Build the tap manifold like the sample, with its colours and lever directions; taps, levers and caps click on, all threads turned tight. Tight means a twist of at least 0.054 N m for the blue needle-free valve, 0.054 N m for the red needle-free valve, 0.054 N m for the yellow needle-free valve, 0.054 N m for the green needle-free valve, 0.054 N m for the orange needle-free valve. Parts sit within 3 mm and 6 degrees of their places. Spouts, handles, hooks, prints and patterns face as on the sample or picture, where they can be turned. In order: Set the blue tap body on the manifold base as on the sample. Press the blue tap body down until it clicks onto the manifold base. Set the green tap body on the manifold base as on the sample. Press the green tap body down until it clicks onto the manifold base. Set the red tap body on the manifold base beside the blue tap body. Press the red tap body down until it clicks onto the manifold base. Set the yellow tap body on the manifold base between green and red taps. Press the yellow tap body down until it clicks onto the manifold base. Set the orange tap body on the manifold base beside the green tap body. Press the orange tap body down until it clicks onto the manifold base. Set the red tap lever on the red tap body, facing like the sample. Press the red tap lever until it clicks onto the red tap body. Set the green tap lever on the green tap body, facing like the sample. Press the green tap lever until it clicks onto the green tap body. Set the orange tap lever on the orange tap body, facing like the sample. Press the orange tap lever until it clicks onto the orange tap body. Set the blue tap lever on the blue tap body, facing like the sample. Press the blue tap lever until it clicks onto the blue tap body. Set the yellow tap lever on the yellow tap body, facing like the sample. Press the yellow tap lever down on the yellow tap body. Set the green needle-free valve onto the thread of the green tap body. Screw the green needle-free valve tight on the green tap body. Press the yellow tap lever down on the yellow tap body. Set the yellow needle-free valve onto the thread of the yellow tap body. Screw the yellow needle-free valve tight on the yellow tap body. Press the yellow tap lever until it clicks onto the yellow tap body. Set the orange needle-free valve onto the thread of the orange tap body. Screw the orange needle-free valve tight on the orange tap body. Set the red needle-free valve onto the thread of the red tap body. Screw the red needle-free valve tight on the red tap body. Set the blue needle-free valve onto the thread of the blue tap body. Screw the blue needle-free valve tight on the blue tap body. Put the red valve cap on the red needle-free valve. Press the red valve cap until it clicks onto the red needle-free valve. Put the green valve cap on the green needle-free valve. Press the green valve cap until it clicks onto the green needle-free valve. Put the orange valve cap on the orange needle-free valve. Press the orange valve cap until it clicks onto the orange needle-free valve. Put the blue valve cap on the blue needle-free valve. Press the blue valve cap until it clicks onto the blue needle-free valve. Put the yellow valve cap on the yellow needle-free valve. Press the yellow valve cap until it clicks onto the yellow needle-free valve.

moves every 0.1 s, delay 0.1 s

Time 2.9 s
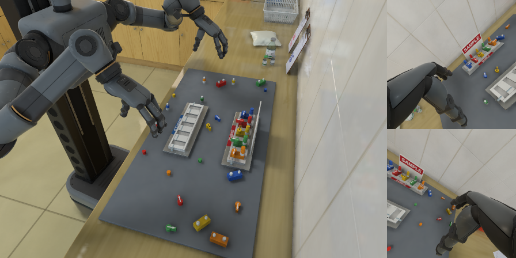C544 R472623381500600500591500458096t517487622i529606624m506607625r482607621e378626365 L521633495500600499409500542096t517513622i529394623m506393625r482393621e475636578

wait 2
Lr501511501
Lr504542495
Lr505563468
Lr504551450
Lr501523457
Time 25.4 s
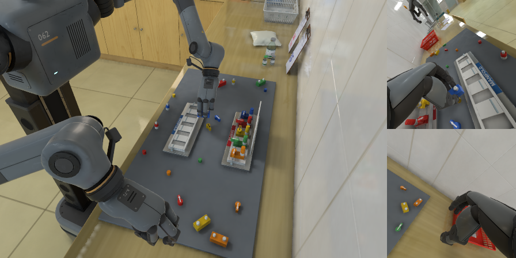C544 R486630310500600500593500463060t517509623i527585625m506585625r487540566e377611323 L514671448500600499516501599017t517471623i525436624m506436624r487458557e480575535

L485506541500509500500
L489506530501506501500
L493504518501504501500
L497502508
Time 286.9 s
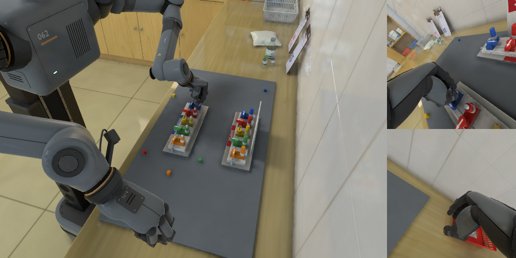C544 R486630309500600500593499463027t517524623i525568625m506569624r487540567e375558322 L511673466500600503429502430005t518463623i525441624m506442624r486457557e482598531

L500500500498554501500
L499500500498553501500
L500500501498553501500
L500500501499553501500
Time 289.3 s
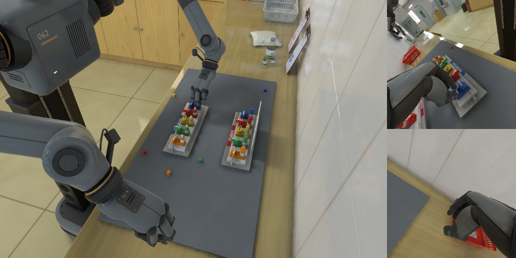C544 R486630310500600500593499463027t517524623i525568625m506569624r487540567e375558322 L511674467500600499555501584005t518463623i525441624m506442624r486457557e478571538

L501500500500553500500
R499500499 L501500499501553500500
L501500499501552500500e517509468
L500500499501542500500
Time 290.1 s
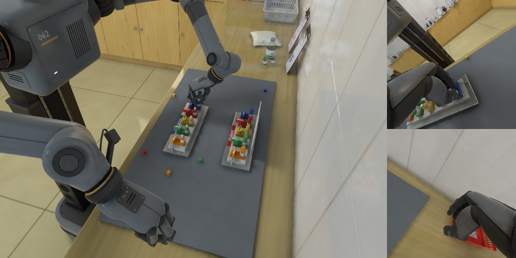C544 R486630309500600500593499463027t517524623i525568625m506569624r487540567e375559322 L512674466499600499599501484005t518463623i525441624m506442624r486457557e491579518

Lt499480492i499511496m500511495
L500500500500500499500t499486495i499508497m500508496
Lt500494498i500503499m500503499
Lt501500500i500499500m500499500
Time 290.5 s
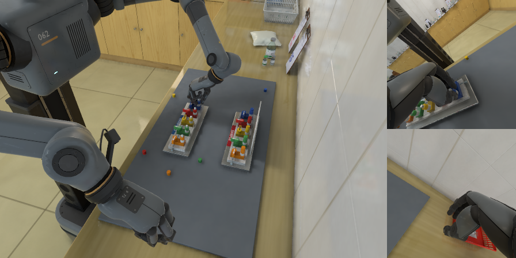C544 R486630309500600500593499463027t517524623i525568625m506569624r487540567e375559322 L512674466499600499599501483005t517464623i525441624m506442624r486457557e491579517

L500500500t500501500i500499500m500499500
Lt500501500i500499500m500498500
Lt500501500i500499500
Li500499500m500498500
L500498501t499507500i501493500m500494500r500501503
L500496501500499500500i501493500m500494500r500502506
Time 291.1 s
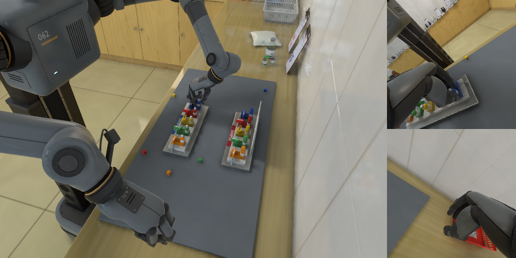C544 R486630309500600500593500463027t517524623i525568625m506569624r487540567e375559322 L512674466500600499599500483011t518466624i525438625m506438625r486457557e491579518

L499497500500490500500i500496500m500496500r500502507
L499499500500479500500i500501500r500501506e497496508
R500500501 L499500502500465500500i500502500r500500504
L499499502500452500500i500501500
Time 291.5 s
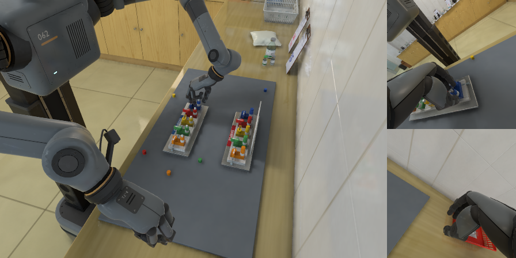C544 R486630309500600500593499463027t517524623i525568625m506569624r487540567e375559322 L512673466500600499600500505022t517473624i525433625m506433625r487460565e490578520

L499500502500446500500e480491534
L499500501499445500500r500500501
L498499500499445500500e475485532
L498499500500446500500
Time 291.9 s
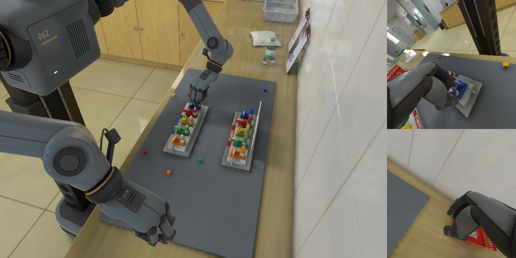C544 R486630310500600500593500464027t517524623i525568625m506569624r487540567e375558322 L512673467500600500567500575022t517473624i525434625m506433625r487460566e482574533

R499500499 L499499499500452500500
L499500499499461500500
L499501500499466499500e485487511
L500500500500472499500
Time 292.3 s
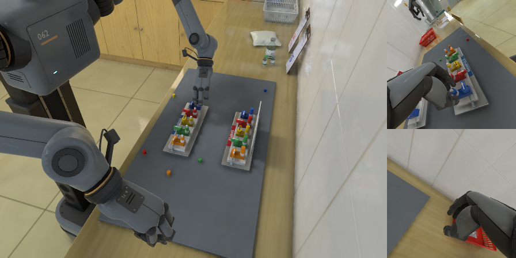C544 R486630309500600500593500463027t517524623i525568625m506569624r487540567e375558322 L511673467500600500506500600022t517473624i525434625m506433625r487460567e473569543

L500498499499480500500
L499499499499485500500
L499500499500486500500
L499500499500487500500
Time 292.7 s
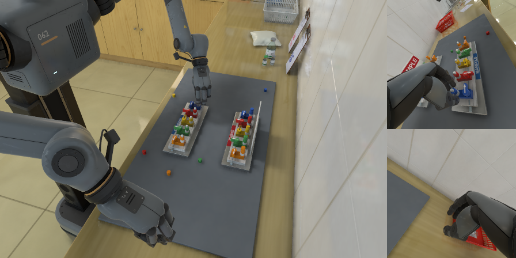C544 R486630309500600500593500463027t517524623i525568625m506569624r487540567e375559322 L512673467500600500476500597022t517473624i525434625m506433625r487460567e469565545

L499500499499487500500
L499500500499487500500
R501500500 L499500501500486500500
R501500500 L500500501500483500500
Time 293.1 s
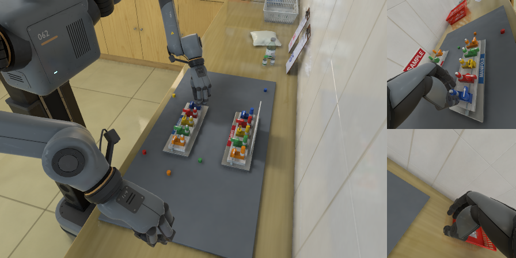C544 R486630309500600500593500463027t517524623i525568625m506569624r487540567e375559322 L511673467500600500457500590022t517473624i525434625m506433625r487460567e466569549

L500500500500477500500
L500500499500471499500
L500499499500468499500
R499500500 L501499498499460500500
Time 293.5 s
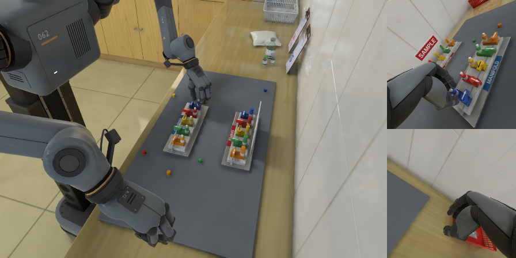C544 R486630309500600500593500463027t517524623i525568625m506569624r487540567e375559322 L511673467500600500427500569022t517473624i525434625m506433625r487460567e463574552

L501500497499451500500
Re501500500 L501500498500445500500e524525483
L500500498501444500500
L500501499501444500500
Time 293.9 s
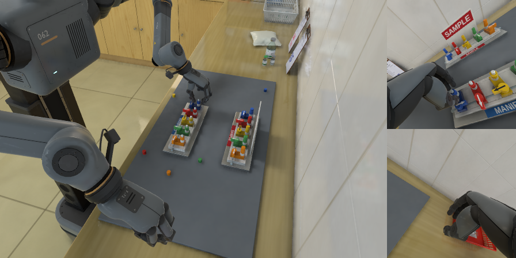C544 R486630310500600500593499463027t517524623i525568625m506569624r487540567e375559322 L512672466500600498400500502022t517473624i525434625m506433625r487460567e468581549

L500501499501444501500e529532466
L500502499501444501500
L500502499502445501500e522526464
L500503500502455501500
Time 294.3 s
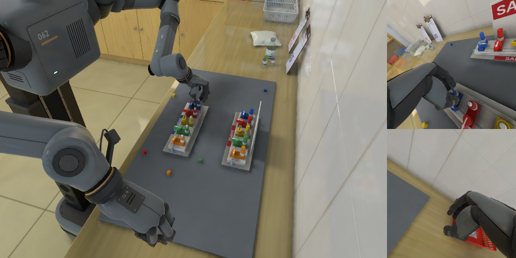C544 R486631309500600500593499463027t517524623i525568625m506569624r487540567e375559322 L512673466501600498432499427022t517473624i525434625m506433625r487460567e479595536

L500503499501468501500
R500499501 L499502500501482501500
hold
L499500501
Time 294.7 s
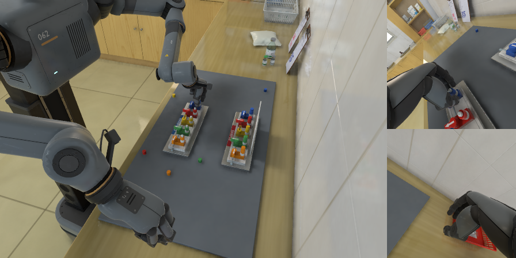C544 R486630309500600500593499463027t517524623i525568625m506569624r487540567e375559322 L512674466500600499467499406022t517473624i525434625m506433625r487460567e483602527

R500500500
hold
hold
R499500500 L500500499
L500500499
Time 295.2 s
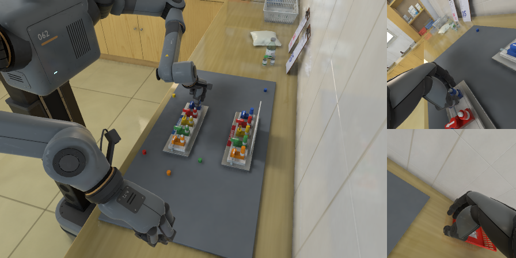C544 R486630309500600500593500463027t517524623i525568625m506569624r487540567e375559322 L512674466500600500466500406022t517473624i525434625m506433625r487460567e484602527

L500500499
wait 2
Lt500498500i500501500m500502500
Lt500495500i500505500m500505500
L500500500t500495500m500505500
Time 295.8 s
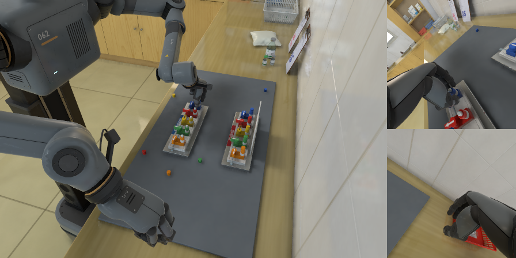C544 R486630309500600500593500463027t517524623i525568625m506569624r487540567e375559322 L512674466500600499466500406020t517472624i525434625m506434625r487460567e484602527

Lt500495500i500505500m500505500
Lt500495500i500505500m500505500
Lt500495500i500505500m500501500
Lt500495500i500500499
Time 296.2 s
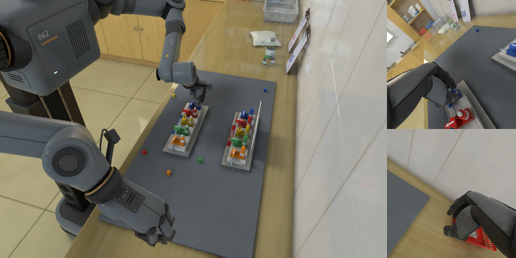C544 R486630310500600500593500463027t517524623i525568625m506569624r487540567e375559322 L512674466500600500466500406009t517466624i525440625m506440625r487460567e484602527

Lt500492498i500504499m500505498
Lt502484494i499509497m500510496r500500497
Lt502481492i499512496m500512495
Lr500500497
L500500500500508500500t502481493i499512496m500512495r500500497
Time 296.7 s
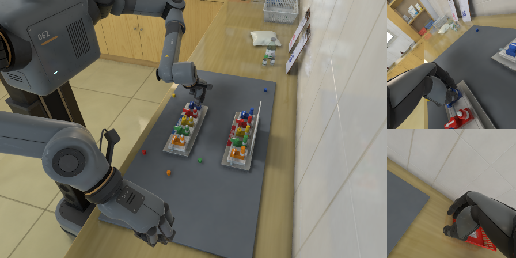C544 R486630309500600500593500463027t517524623i525568625m506569624r487540567e375559322 L512674466500600500466500406005t517463623i525441625m506441625r487459564e484602527

L499500500500518500500m500511495r500500497
L499500500499532499500r500500497e494484516
L499500500499545500500
L499500500500552500500t503478491i499512496m500512495r500499497
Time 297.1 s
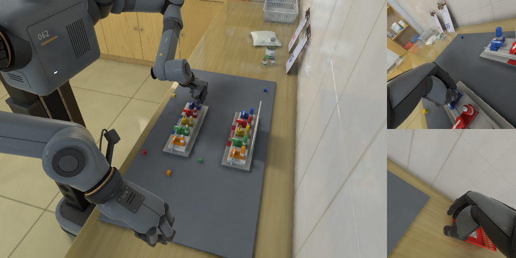C544 R486630309500600500593500463027t517524623i525568625m506569624r487540567e375559322 L512674466501600499435500424005t517463623i524442625m506441625r487459560e482598530

L499500500500553500500t503475489i499513495m500513494
L499500500499553500500t504472487i499514494m500514493r500499498
L499500500499554500500r500499498
L500500501499554500500
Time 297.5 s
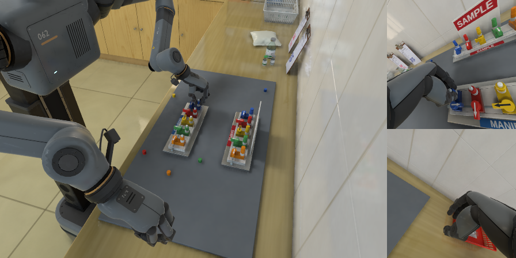C544 R486630310500600500593499464027t517524623i525568625m506569624r487540567e375558322 L511674466500600499400500493004t517463623i524443625m506442625r487458558e473588544

L500500501499553500500r500499499
L500500501500549500500
L500500501500545501500e494482502
L501500500499538501500
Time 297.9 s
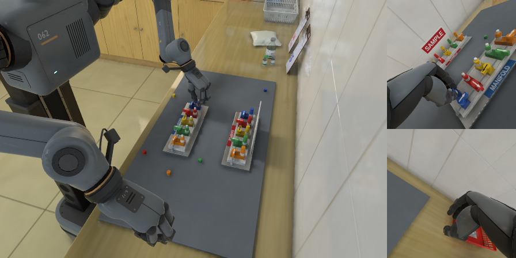C544 R486630310500600500593499463027t517524623i525568625m506569624r487540567e375558322 L511674467501600500423500564004t517463623i524442624m506441625r486457556e464577551

L501499500499525500500
L500499499499514500500
R501500500 L500499500500510500500t503474489i499513495m500513494
L500499500500510500500t503479492i499510496m500511495
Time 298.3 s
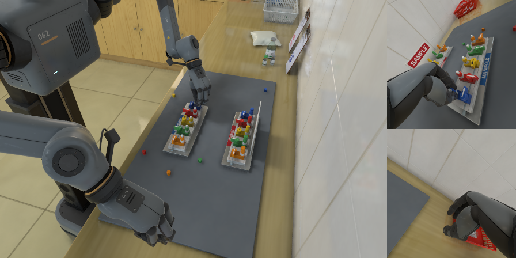C544 R486630310500600500593499463027t517524623i525568625m506569624r487540567e375559322 L511674467500600499450501586004t517463623i524443624m506442624r486457556e464572550

L501500499500510500500
L500499499500510500500
L500499500500510500500t503476490i499512496m500512495
L501500499500510500500t503475489i499513495m500512494
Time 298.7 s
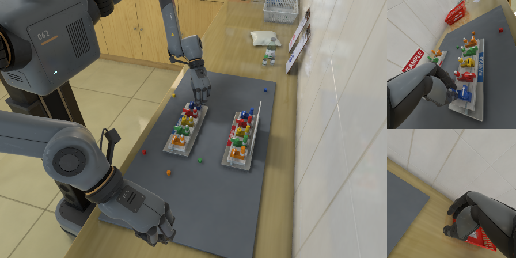C544 R486630310500600500593499463027t517524623i525568625m506569624r487540567e375558322 L511674467500600499463501593005t517464623i524442624m506442625r486457556e466569548

L501500500501510500500t503473489m500513494e511486487
L501500500501510500500t503472487i499514494
R499500499 L502500501501512500500m500513493
L501500500501516500500
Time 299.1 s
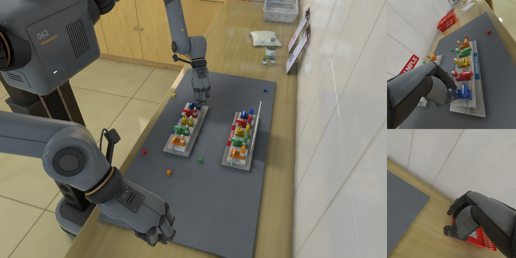C544 R486630309501600500593499463027t517524623i525568625m506569624r487540567e375558322 L511674467500600499478501598004t517463623i524443625m506442625r486457556e471563543

L501500500501518500500
L501500500500518500500
L501500500500518500500
L501500500500520500500
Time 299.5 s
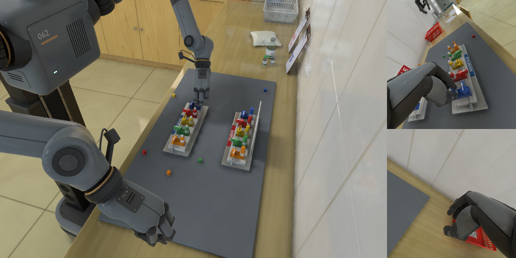C544 R486630310500600500593499463027t517524623i525568625m506569624r487540567e375558322 L511674467500600499504501600004t517463623i524443624m506442624r486457556e472566542

L501500500501530501500e514508487
L502500500501544501500
L502500499500552501500
L502500499500554500500e525515469
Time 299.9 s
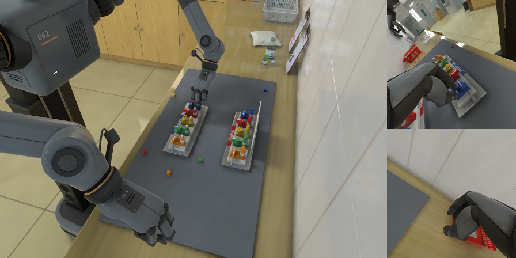C544 R486630309500600500593499463027t517524623i525568625m506569624r487540567e375559322 L511674467500600499553501585004t517463623i524443624m506442624r486457556e478571537

L501500499500554500500
L501500498500552500500e520511467
L501499498501543500500
L501499498501531500500
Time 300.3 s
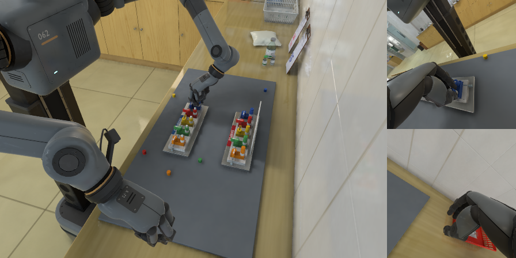C544 R486630309500600500593499463027t517524623i525568625m506569624r487540567e375558322 L512674467499600498597501524004t517463623i524443624m506442624r486457556e488576524

L500499499501518500500
hold
hold
Lt502477490i499512495m500512494
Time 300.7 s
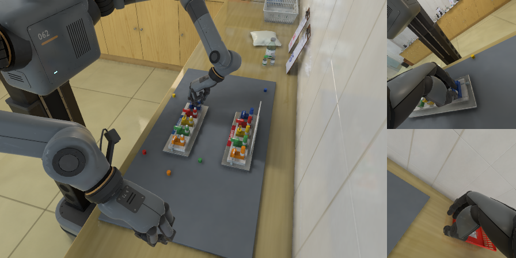C544 R486630309500600500593500463027t517524623i525568625m506569624r487540567e375558322 L512674467499600499600501502005t517463623i524442624m506442624r486457556e490578519

Lt501490497i500505498m500505498
Lt500501500i500499500m500499500
Lt500501500i500499500m500499500
L500500499t500501500i500499500m500498500
Lt500501500i500499500
hold
L500498500t499507500i501493500m500494500r500501503
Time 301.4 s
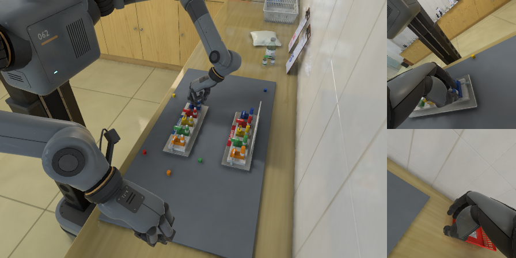C544 R486630309500600500593499463027t517524623i525568625m506569624r487540567e375558322 L512674466499600499600501502010t518466624i525439625m506439625r486457556e490578519

R501500500 L499495501500499500500t499507500i501493500m500495500r500501505
L500495501500492500500r500501505e497493505
L500498502500482499500t500502500i500499500r500501506
L499500502500468499500r500501505
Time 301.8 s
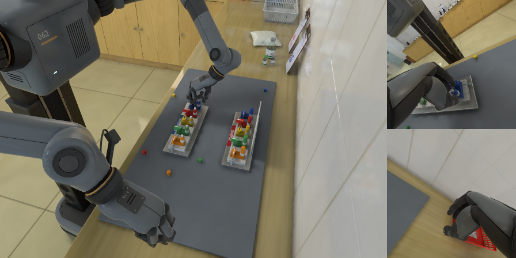C544 R486630309500600500593500463027t517524623i525568625m506569624r487540567e375558322 L512673466500600499599500510023t517473624i525433625m506434625r487458561e490576520

L498500502500455500500r500501504
L499500502499448501500e480491532
L499500501499446500500
L499500500500445500500
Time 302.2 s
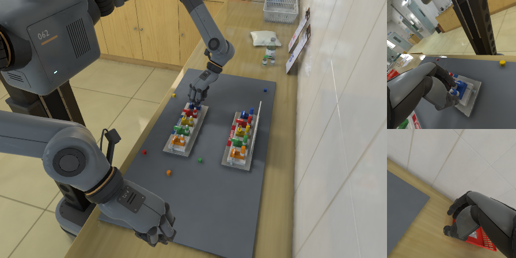C544 R486630310500600500593500463027t517524623i525568625m506569624r487540567e375558322 L512673467500600499572501570022t517473624i525433625m506434625r487460566e483574531

L498500500500446500500e475483525
R499500500 L498500500499459500500
R499500499 L499499498499474500500
L500500499500483500500
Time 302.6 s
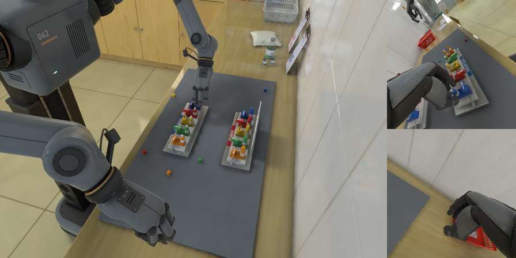C544 R486630310500600500593500463027t517524623i525568625m506569624r487540567e375559322 L511673467500600499512501599022t517473624i525433625m506434625r487460566e474567541

L500500500500485500500
L500500500500485500500
L500500500500485499500
L500500500500485499500
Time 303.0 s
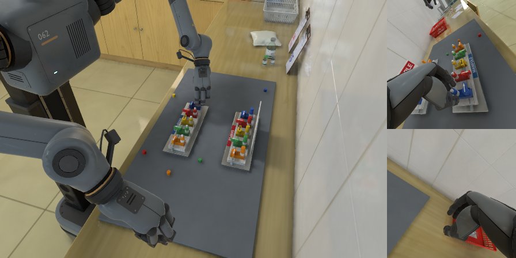C544 R486630309500600500593500463027t517524623i525568625m506569624r487540567e375559322 L512673467500600500488500599022t517473624i525433625m506434625r487460566e471565543

L500499499500486500500
L499499498499488501500
L498500499499489500500
R500499501 L499500501500489500500
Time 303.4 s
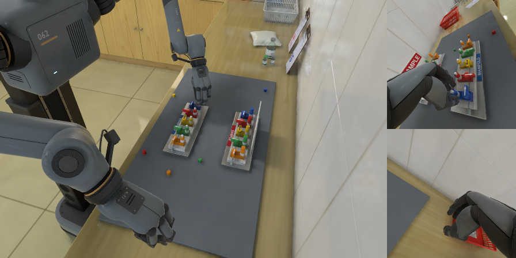C544 R486631309500600500593500463027t517524623i525568625m506569624r487540567e375559322 L512673466500600500469500595022t517473624i525433625m506434625r487460566e469564544

R500499502 L499500502500488500500
L500499500499488500500
L501500500500489499500
L501500500500489499500
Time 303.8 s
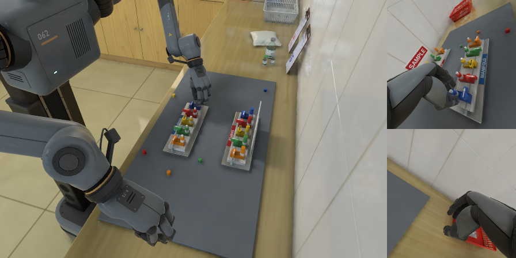C544 R486630310500600500593499463027t517524623i525568625m506569624r487540567e375558322 L511673467500600500453500588022t517473624i525433625m506434625r487460566e465570550

R500500499 L500500499500489500500
L500500499500487500500
L500500499500474500500
L500500499500460500500
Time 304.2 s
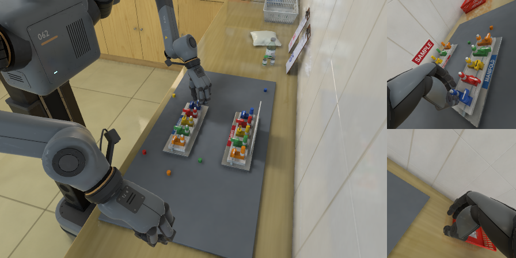C544 R486630309500600500593500463027t517524623i525568625m506569624r487540567e375558322 L512673467501600500436500577022t517473624i525433625m506434625r487460566e463573551

L500499498499451500500e511515493
L501499498499448500500
L501499498500446500500
L500501499501445500500
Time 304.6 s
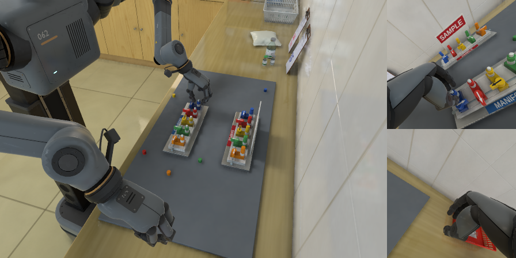C544 R486630309500600500593499463027t517524623i525568625m506569624r487540567e375558322 L512672466500600498401501514022t517473624i525433625m506434625r487460566e467579549

L500501500501445500500e530530468
L500501500501445501500
L500501499501445501500e525524464
L500502500501446501500
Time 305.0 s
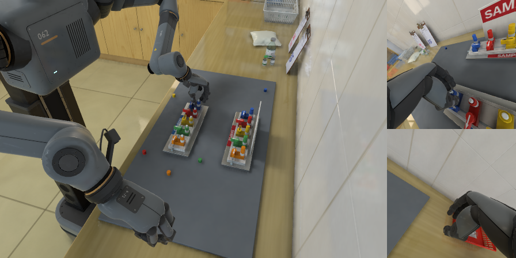C544 R486630309500600500593499463027t517524623i525568625m506569624r487540567e375558322 L512673466501600497423499437022t517473624i525433625m506434625r487460566e478591538

L500502500502456501500
R500500501 L500503500501468501500
L500502500501482501500
L499500501501493501500
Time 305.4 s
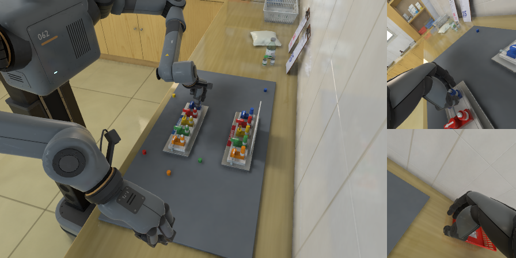C544 R486631309500600500593500463027t517524623i525568625m506569624r487540567e375558322 L512674466501600498471499404022t517473624i525433625m506434625r487460566e484600527

L499500500
L500500500500500500500
Lt500499500i500502500m500502500
R500500499 L500500499t500495500i499506500m500506500
Lt500495500
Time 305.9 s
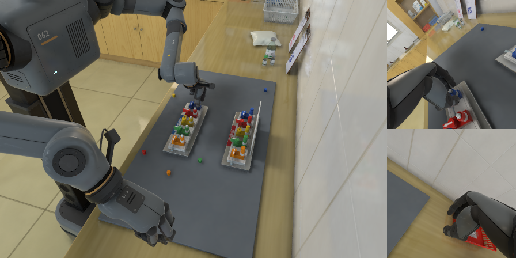C544 R486630310500600500593500463027t517524623i525568625m506569624r487540567e375559322 L512674466501600499473500404022t517473624i525434625m506435625r487460566e484601526

Lt500495500i499506500m500506500
Lt500495500i499506500m500501500
Lt500495500i499506500
Lt500495500i500501499m500500499
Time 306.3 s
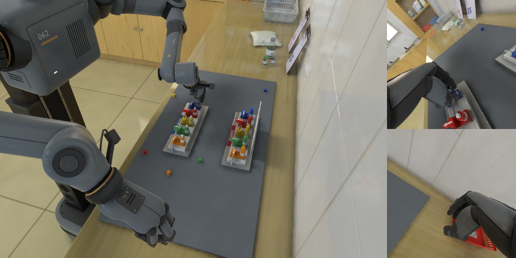C544 R486630309500600500593499463027t517524623i525568625m506569624r487540567e375559322 L512674466501600499473500404010t517467624i525440625m506440625r487460566e485601526

Lt501493498i500506498m500506498
Lt502483493i499511495m500511495r500500497
Lt503476489i499516494m500515493
Lt502482493i499512496m500511496r500500497
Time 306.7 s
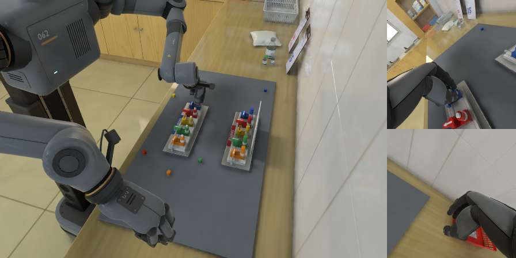C544 R486631309500600500593500463027t517524623i525568625m506569624r487540567e375559322 L512674466500600499473499404006t517464624i524442625m506441625r487460566e485601526

L499499500500507500500i499511496m500510496r500500497
L499499500500517500500r500500497
L499500500499531500500t502481493m500510495r500500497e495486514
L499500500499544500500r500500497
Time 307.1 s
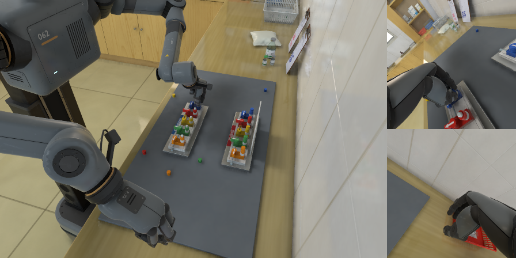C544 R486631309500600500593500463027t517524623i525568625m506569624r487540567e375559322 L512674466500600499462500407005t517464623i524443625m506442625r487460561e484600527

R499499501 L499500500500551500500t502479491i499512495m500511495
L499500500500553500500t502476490i499513495m500512494r500499498
L499500500499553500500t503474488i499514494m500513493e476471532
L499499501499553499500r500499499
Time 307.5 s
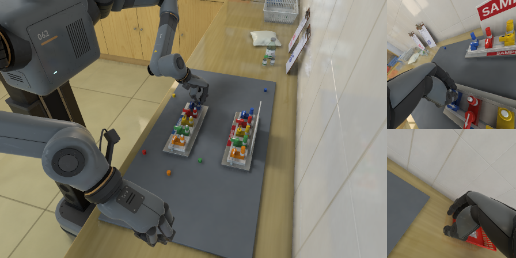C544 R486630310500600500593500463027t517524623i525568625m506569624r487540567e375559322 L512674466500600499411500455005t517464623i524443625m506442625r487459558e478591538

L499499501499553499500r500499499
L499499501500553500500r500499499
L500500501500553500500
L500500502499553500500
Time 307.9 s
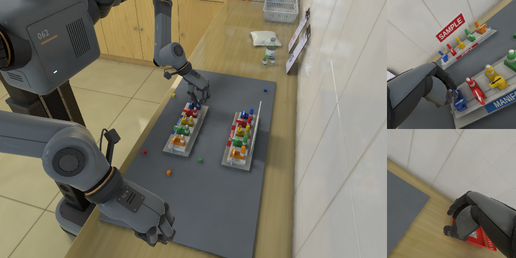C544 R486630310500600500593500463027t517524623i525568625m506569624r487540567e375558322 L511674466501600500406501533004t517464623i524443624m506442624r487458557e467579549

L500499502499542501500
L501499501499526501500
L501499500500517500500
R500500500 L500499501500515500500t502476490m500513494
